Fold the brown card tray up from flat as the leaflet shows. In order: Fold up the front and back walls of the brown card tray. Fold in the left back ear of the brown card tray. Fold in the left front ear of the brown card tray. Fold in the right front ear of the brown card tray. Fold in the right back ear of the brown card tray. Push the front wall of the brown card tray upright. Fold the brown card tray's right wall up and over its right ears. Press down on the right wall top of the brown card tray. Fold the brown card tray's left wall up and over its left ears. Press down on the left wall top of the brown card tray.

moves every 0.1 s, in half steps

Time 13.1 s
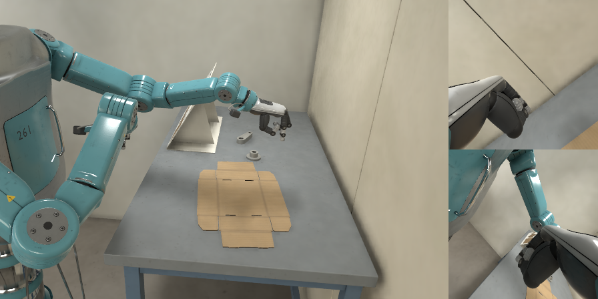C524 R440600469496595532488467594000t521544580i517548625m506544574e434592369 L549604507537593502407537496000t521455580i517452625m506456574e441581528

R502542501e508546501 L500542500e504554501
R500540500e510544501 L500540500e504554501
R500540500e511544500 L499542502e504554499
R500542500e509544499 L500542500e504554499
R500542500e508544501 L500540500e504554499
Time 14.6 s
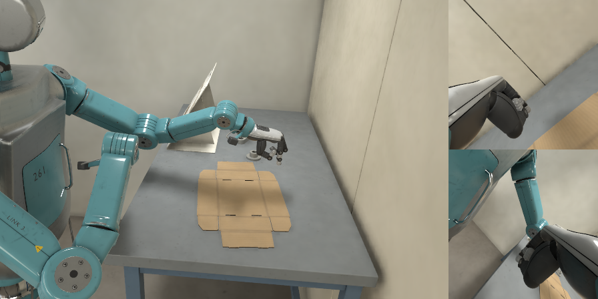C524 R440620470496595532488468594000t521544580i517548625m506544574e440616369 L549624507537593502407537496000t521455580i517452625m506456574e443612527

R503506499 L504504501
R517534500 L525530501
R535570502 L549562500
R547590504 L551586501
R548588502501500498500 L535592502
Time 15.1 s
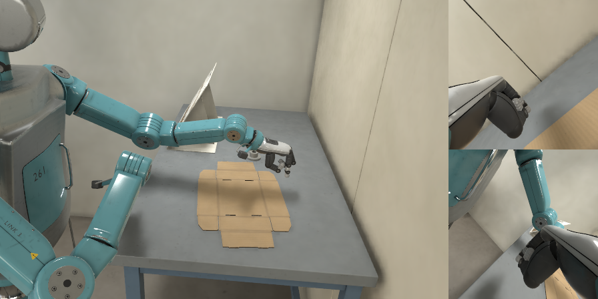C524 R447634470495595532488467594000t521544580i517548625m506544574e437620368 L557637507537593502407537496000t521455580i517452625m506456574e446609522

R529558502 L516564502
R511524500 L506526500
hold
hold
hold
L497518501
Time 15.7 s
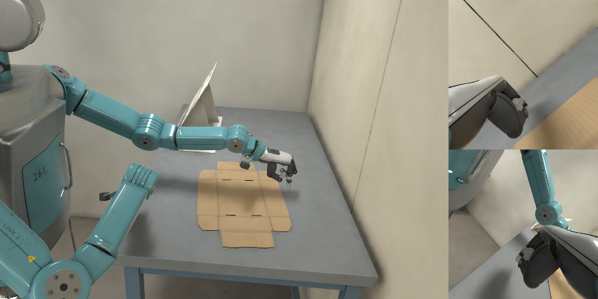C524 R450639470496595532488467594000t521544580i517548625m506544574e435622368 L559642507537593502407537496000t521455580i517452625m506456574e447609519

L495534502
L497536501
L500528500
hold
L498506499
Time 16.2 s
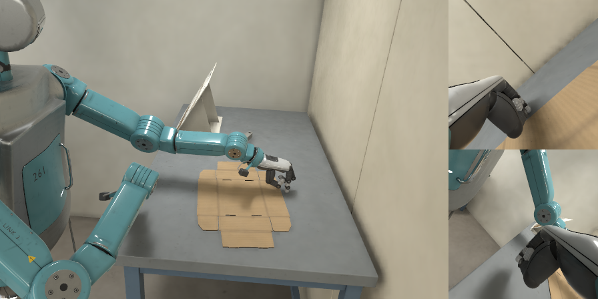C524 R450639470496595532488467594000t521544580i517548625m506544574e435622368 L558648508538593502407538496000t521455580i517452625m506456574e446610518

hold
hold
L487504500
L473502499500502500500i500501500
L458502493499508502500
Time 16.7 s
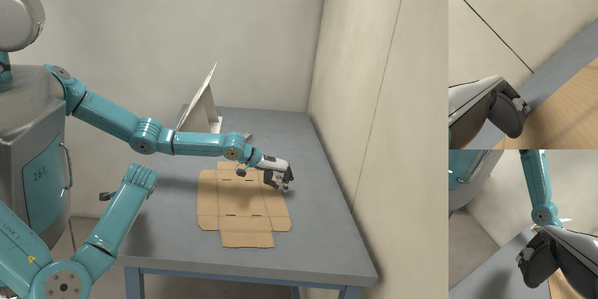C524 R450639470496595532488467594000t521544580i517548625m506544574e435622368 L556649507538593501408538497000t521455580i517450625m506456574e444614520

L447502487499516502500i500503499
L440502483499520502500
L437502480501520503500
L437502480501520503500i500501500
L439502480499522502500
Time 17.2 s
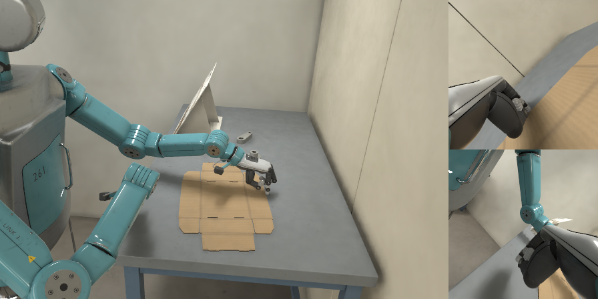C524 R450639470496595532488467594000t521544580i517548625m506544574e435622368 L541648503537593496408537511000t521455580i517452625m506456574e433623531

L440502483499522504500e464510547
L441502481501520504500
L441502481501520503500
L445500482499520502500
L464486489499514502500
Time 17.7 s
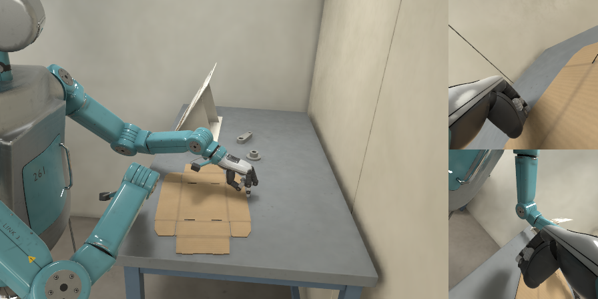C524 R450639470496595532488467594000t521544580i517548625m506544574e435622368 L525648498534594490411535528000t521455580i517452625m506456574e423626541

R501500503 L485472495499506504500i500502499
R502504513 L487472493497508516500i500501500
R502506524 L479486486496512528500i500499500
R502508530 L472494484496516535500
R503510529 L472494484494516534500
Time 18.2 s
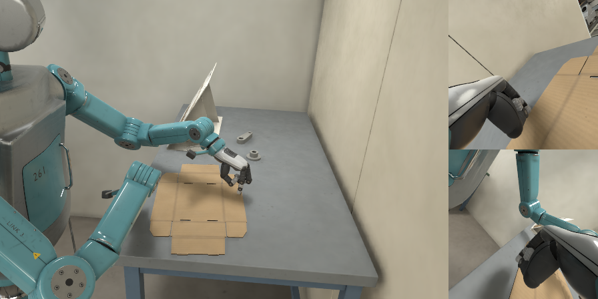C524 R450640474496595532488467594000t521544580i517548625m506544574e436622371 L519644495517598485409521536000t521455580i517453624m506456574e427621544

R503510529 L472494484494516534500
R502508530 L471496481494518536500
R504510529 L471496481495518537500
R503508527 L473496482495516532500
R500506517 L483496488497510520500
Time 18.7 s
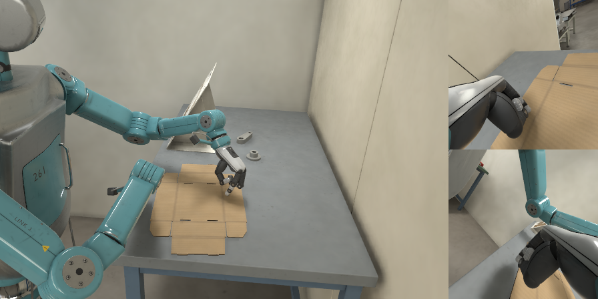C524 R451642482496595532488467594000t521544580i517548625m506544574e437623378 L510643490484597481413495550000t521455580i517452624m506456574e434615541

R500502506
hold
hold
R503516510 L517516510
R507532517 L531532520
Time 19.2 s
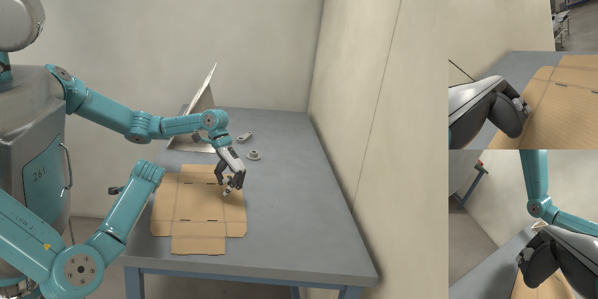C524 R451644483496595532488467594000t521544580i517548625m506544574e437623380 L510644490480596481414493551000t521455580i517452624m506456574e436614540

R507536515 L526536516
R504526506 L513528507
R498514499 L502516501i499496502
L499514504i499495502
Ri500499500 Li499496502
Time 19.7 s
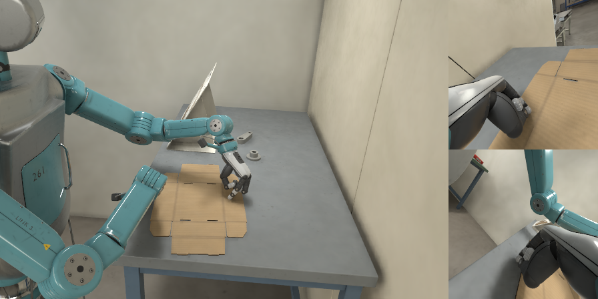C524 R452648485496594533488467594000t521544580i517548625m506544574e435625381 L514648492481596480414494551000t521455580i518456623m506456574e437614538

hold
Li499495502
R508508501 L499514504
R523504500 L499516502i499493502
R530504500499500491500
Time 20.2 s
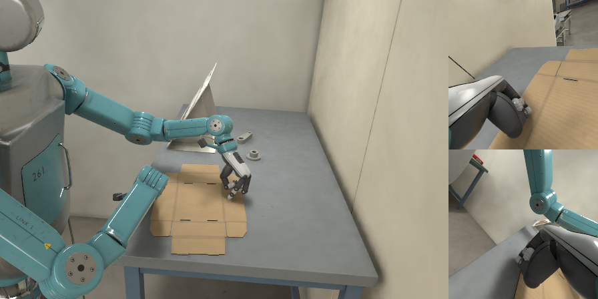C524 R454648485496594533488467594000t521544580i517547624m506544574e436624382 L514648492481596480414494551000t521456580i518457623m506456574e437614538

R519502500500500477500
R506502500499500466500 Li498490503
R504502499501502462500i499501500 Li498489503
R505500498501502460500
R505498498501500460500i499502501 Li498492502
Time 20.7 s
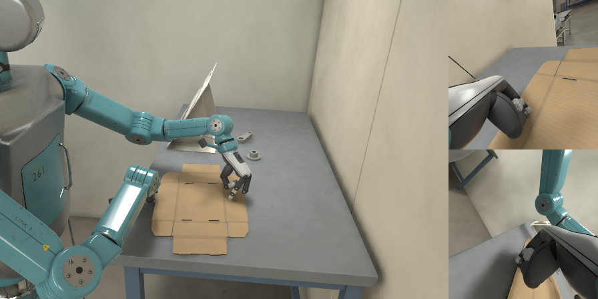C524 R456648485522592533479471593000t521544580i518545624m506544574e435625380 L514648492481596480414494551000t521456580i518454624m506456574e437614538

R505492498501500462500 Li498491502
R508488501502502465500
R511480500501502475500i499503501 Li498491503
R513470498500500487500
R517458500
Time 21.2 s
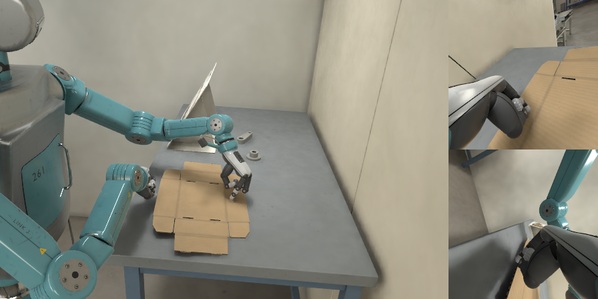C524 R456644485543584534473476593000t521544580i517547624m506544574e434626379 L514647492482596480414494551000t521456580i517451625m506456574e437614538

R522450499i499503501 Li499494502
R527440501501502498500
R533430501
R544422501
R555416501
